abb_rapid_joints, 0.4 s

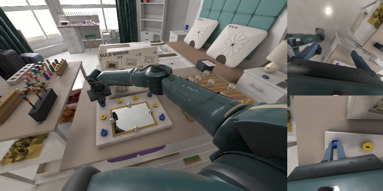R joints 82 2 -99 47 -98 65 41, 628 -14 859, 25 6 -97, 13 -99 -3, 13. L joints 135 80 -111 128 111 -103 144, 308 322 1086, 1 0 -100, 100 7 1, 110. Torso joints 394. Base. Head -26 42. Camera 101 -37 1329, 67 -33 -67, -44 -90 0
T_ROB_R: MoveAbsJ [82.1,2.0,-99.5,46.8,-97.9,65.0,40.7], vmax, fine, tool0;
T_ROB_R: g_MoveTo 13.2;
T_ROB_L: MoveAbsJ [135.1,79.7,-111.0,128.1,110.6,-103.2,143.6], vmax, fine, tool0;
T_ROB_L: g_MoveTo 110.0;
Set_torso [393.8];
Set_base [0.0,0.0,0.0];
Set_head [-26.1,42.0];

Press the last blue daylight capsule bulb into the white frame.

T_ROB_R: MoveAbsJ [82.2,1.7,-99.0,45.9,-97.0,66.0,39.7], vmax, fine, tool0;
T_ROB_R: g_MoveTo 28.2;
T_ROB_L: MoveAbsJ [135.2,79.6,-111.0,128.0,110.8,-103.3,143.5], vmax, fine, tool0;
Set_base [0.1,0.1,0.0];
